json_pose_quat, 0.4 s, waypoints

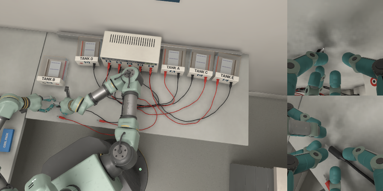R 474 -41 33, 49 49 -72, -51 -50 -69, 25, tips 0 -20 147, 18 11 147, -18 10 146. L 523 -5 38, -5 -50 -87, 91 34 -25, 25, tips 0 21 147, 17 -10 147, -18 -10 147. Base. Camera 10 -292 1242, 21 -13 -97, -55 -84 0
{"right": {"position": [0.474, -0.041, 0.033], "rotation": [0.347, -0.856, 0.357, -0.141], "gripper": 0.025, "thumb": [0.000, -0.020, 0.147], "index": [0.018, 0.011, 0.147], "middle": [-0.018, 0.010, 0.146]}, "left": {"position": [0.523, -0.005, 0.038], "rotation": [0.117, 0.525, 0.811, -0.230], "gripper": 0.025, "thumb": [0.000, 0.021, 0.147], "index": [0.017, -0.010, 0.147], "middle": [-0.018, -0.010, 0.147]}, "base": [0.000, 0.000, 0.000]}

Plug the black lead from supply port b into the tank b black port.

{"right": {"position": [0.483, -0.032, 0.019], "rotation": [0.347, -0.854, 0.360, -0.144], "gripper": 0.019, "thumb": [0.000, -0.015, 0.147], "index": [0.013, 0.008, 0.146], "middle": [-0.015, 0.008, 0.146]}, "left": {"position": [0.522, -0.009, 0.020], "rotation": [0.118, 0.528, 0.809, -0.230], "gripper": 0.026, "thumb": [0.000, 0.021, 0.146], "index": [0.018, -0.010, 0.147], "middle": [-0.017, -0.010, 0.146]}, "base": [0.000, 0.000, 0.001]}
